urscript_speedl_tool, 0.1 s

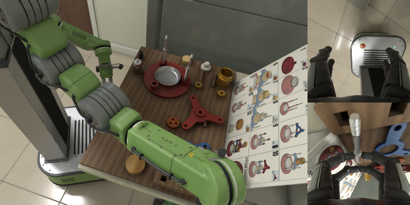R 204 618 246, 26 83 50, -89 0 46, 9, tips 18 -14 130, 18 12 130, -18 5 130, -18 -6 130. L -197 1000 836, 0 100 0, 16 0 -99, 126, tips 18 74 147, 18 -74 147, -18 -74 147, -18 74 147. Base. Camera 1526, 5 81 58, 100 -6 0

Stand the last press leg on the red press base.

speedl(in_tool([0.000, 0.002, -0.006, 0.00, 0.00, 0.00]), a=5) # right
rq_move(255) # right
set_thumb([0.000, 0.000, 0.000]) # right
set_index([0.000, 0.000, 0.000]) # right
set_middle([0.000, 0.000, 0.000]) # right
set_ring([0.000, 0.000, 0.000]) # right
speedl(in_tool([0.000, 0.000, 0.000, 0.00, 0.00, 0.00]), a=5) # left
rq_move(0) # left
set_thumb([0.000, 0.000, 0.000]) # left
set_index([0.000, 0.000, 0.000]) # left
set_middle([0.000, 0.000, 0.000]) # left
set_ring([0.000, 0.000, 0.000]) # left
set_base([0.000, 0.000, 0.00])
